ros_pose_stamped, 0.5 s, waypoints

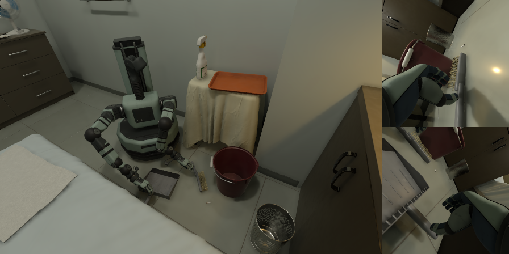R 586 -55 117, 29 7 -95, 51 83 22, 49, tips 13 9 105, 18 70 106, 3 70 105, -10 70 102. L 456 252 84, 9 40 -91, -76 -56 -33, 35, tips 13 -16 104, 18 -63 105, 3 -63 105, -11 -63 102. Camera 1292 123 1191, -75 15 -64, 23 97 -5
right_pose: {position: {x: 0.5864, y: -0.0548, z: 0.1170}, orientation: {x: 0.281, y: 0.948, z: 0.077, w: 0.130}}
right_gripper: {position: 0.0486}
right_thumb: {thumb_x: 0.0127, thumb_y: 0.0087, thumb_z: 0.1045}
right_index: {index_x: 0.0176, index_y: 0.0698, index_z: 0.1055}
right_middle: {middle_x: 0.0035, middle_y: 0.0700, middle_z: 0.1054}
right_ring: {ring_x: -0.0104, ring_y: 0.0703, ring_z: 0.1022}
left_pose: {position: {x: 0.4556, y: 0.2522, z: 0.0837}, orientation: {x: -0.882, y: 0.421, z: 0.046, w: 0.208}}
left_gripper: {position: 0.0351}
left_thumb: {thumb_x: 0.0129, thumb_y: -0.0156, thumb_z: 0.1044}
left_index: {index_x: 0.0178, index_y: -0.0633, index_z: 0.1053}
left_middle: {middle_x: 0.0029, middle_y: -0.0632, middle_z: 0.1054}
left_ring: {ring_x: -0.0107, ring_y: -0.0632, ring_z: 0.1022}

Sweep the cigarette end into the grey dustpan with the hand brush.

right_pose: {position: {x: 0.5863, y: -0.0548, z: 0.1162}, orientation: {x: 0.281, y: 0.948, z: 0.076, w: 0.130}}
right_gripper: {position: 0.0488}
right_thumb: {thumb_x: 0.0128, thumb_y: 0.0087, thumb_z: 0.1046}
right_index: {index_x: 0.0176, index_y: 0.0704, index_z: 0.1056}
right_middle: {middle_x: 0.0034, middle_y: 0.0697, middle_z: 0.1054}
right_ring: {ring_x: -0.0104, ring_y: 0.0702, ring_z: 0.1022}
left_pose: {position: {x: 0.4389, y: 0.2780, z: 0.0756}, orientation: {x: -0.964, y: 0.104, z: 0.081, w: 0.231}}
left_gripper: {position: 0.0355}
left_index: {index_x: 0.0178, index_y: -0.0631, index_z: 0.1053}
left_middle: {middle_x: 0.0029, middle_y: -0.0634, middle_z: 0.1054}
left_ring: {ring_x: -0.0107, ring_y: -0.0634, ring_z: 0.1023}
